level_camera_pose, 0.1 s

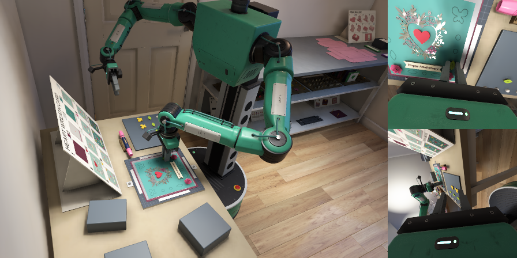R -269 721 1145, 39 44 -81, -18 90 40, 31. L -4 789 803, 0 100 0, -43 0 90, 13. Base. Camera 1666, 9 62 78, 99 -14 0
R433680536539544419482590540031 L499697451500600500457500590013 B500500500

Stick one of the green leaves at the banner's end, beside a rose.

L499697451500600500457500590028
